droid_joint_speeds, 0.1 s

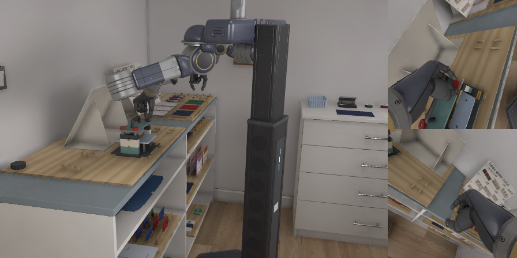R joints 95 74 -81 123 77 -69 6, 387 -299 214, -1 -1 -100, 94 34 -1, 17, tips 15 25 124, 15 69 125, 6 43 74, -10 40 66, -22 39 60. L joints 55 74 -104 126 38 -67 59, 400 113 138, 0 0 -100, -93 35 0, 8, tips 16 -31 124, 23 -64 125, 6 -43 64, -10 -41 57, -21 -41 52. Torso joints 653. Base. Camera -664 1453 569, 50 -82 -27, -85 -53 1

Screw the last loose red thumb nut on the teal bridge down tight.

[0.00, -0.01, -0.01, 0.00, -0.01, 0.01, 0.00, 0.83, 0.000, 0.000, 0.000, 0.000, 0.000, 0.000, 0.000, 0.000, 0.000, 0.000, 0.000, 0.000, 0.000, 0.000, 0.000, 0.18, -0.16, 0.08, -0.07, 0.19, 0.18, -0.66, 1.00, 0.000, 0.000, 0.000, 0.000, 0.000, 0.000, 0.000, 0.000, 0.000, 0.001, -0.008, -0.016, 0.000, 0.000, 0.000, 0.003, 0.000, 0.000, 0.00]
